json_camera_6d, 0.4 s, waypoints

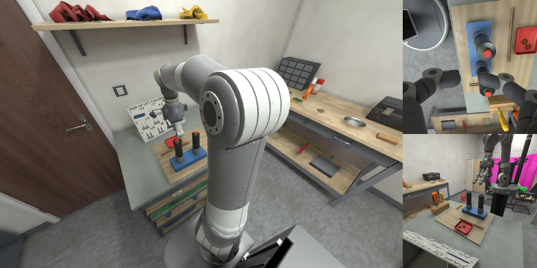R -126 -9 695, 0 73 68, -41 -63 66, 25, tips 0 -25 158, 30 124 157, 0 23 160, -30 120 161. Camera 1658, 0 -74 -68
{"arm": {"position": [-0.126, -0.009, 0.695], "rotation": [-0.912, 0.277, -0.302, -0.410, -0.626, 0.664], "gripper": 0.025, "thumb": [0.000, -0.025, 0.158], "index": [0.030, 0.124, 0.157], "middle": [0.000, 0.023, 0.160], "ring": [-0.030, 0.120, 0.161]}}

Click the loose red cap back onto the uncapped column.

{"arm": {"position": [-0.117, -0.013, 0.663], "rotation": [-0.913, 0.276, -0.302, -0.409, -0.617, 0.673], "gripper": 0.024, "thumb": [0.000, -0.025, 0.158], "index": [0.030, 0.124, 0.157], "middle": [0.000, 0.023, 0.160], "ring": [-0.030, 0.122, 0.159]}}
